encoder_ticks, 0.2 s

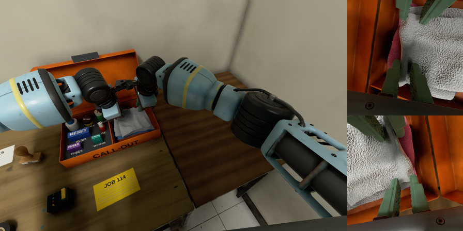R joints 101 -2 -76 52 69 -67 -57, 646 84 859, 25 32 -91, 90 28 34, 16. L joints 107 34 -90 91 64 -70 -13, 619 158 858, 37 -6 -93, -90 -27 -35, 16. Torso joints 403. Base. Head -6 49. Camera 193 -8 1306, 66 -7 -75, -10 -100 0
3201,2023,1178,2643,2836,1283,1397,16,3265,2434,1023,3085,2776,1248,1895,16,403,0,0,2048,1983,2602

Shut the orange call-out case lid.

3203,2012,1180,2615,2835,1292,1379,16,3263,2433,1025,3072,2774,1256,1885,16,403,0,0,2048,1983,2602
